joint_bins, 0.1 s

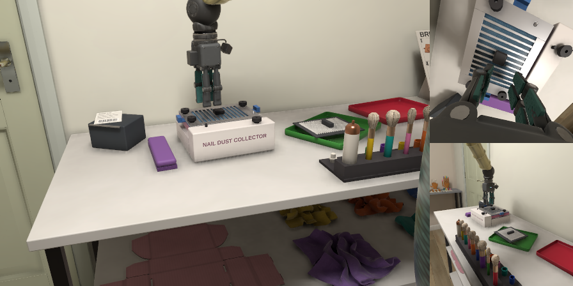R joints 137 -13 15 85 0 -51 118, 808 38 136, 0 0 -100, -99 15 0, 42. Torso joints 531. Base. Camera -50 513 387, 81 -46 -37, -51 -86 -4

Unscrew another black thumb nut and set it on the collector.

123 126 126 117 129 123 161 96 128 128 128 128
